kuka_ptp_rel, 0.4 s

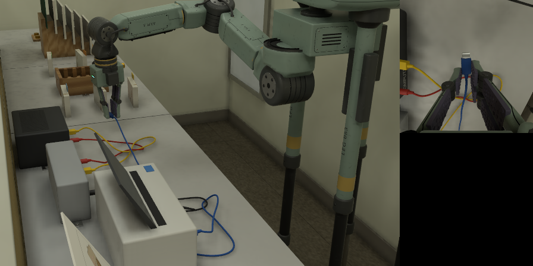R joints 85 110 -92 99 -73 88 91, 636 -306 94, -5 -7 -100, -98 -20 6, 15. Torso joints 566. Base. Camera 903 1187 666, -32 -86 -39, -94 34 1

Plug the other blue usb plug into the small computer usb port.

PTP_REL {A1 0.21, A2 -1.31, A3 0.99, A4 0.08, A5 -5.93, A6 -2.71, A7 -21.19}
GRIP(0.0)
